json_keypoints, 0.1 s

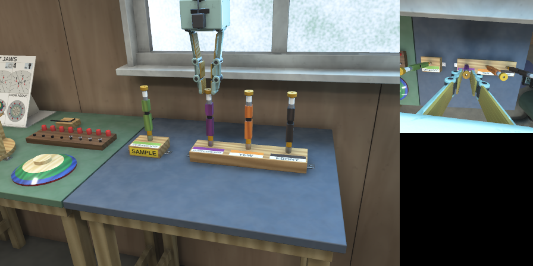R 820 -220 234, 0 0 -100, -100 9 0, 25. Base. Camera 562 721 515, 27 -87 -41, -96 -28 -5
{"arm": {"points": [820.1, -220.3, 354.4, 842.2, -222.2, 234.4, 797.7, -218.0, 234.4]}, "base": [0.0, 0.0, 0.000]}

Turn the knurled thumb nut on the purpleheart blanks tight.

{"arm": {"points": [819.2, -219.8, 354.4, 828.8, -222.0, 234.4, 809.3, -217.3, 234.4]}, "base": [0.1, 0.0, 0.000]}
